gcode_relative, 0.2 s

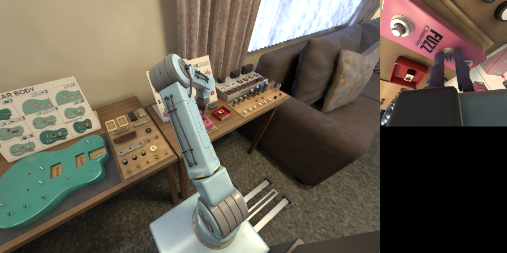R 514 -260 867, 0 2 -100, 66 75 1, 15. Camera 7 142 1447, 58 -37 -73, -54 -84 0

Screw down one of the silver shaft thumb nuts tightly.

G91 G1 X0.7 Y1.1 Z0.9 A0.2 B-0.1 C0.5 S0.0
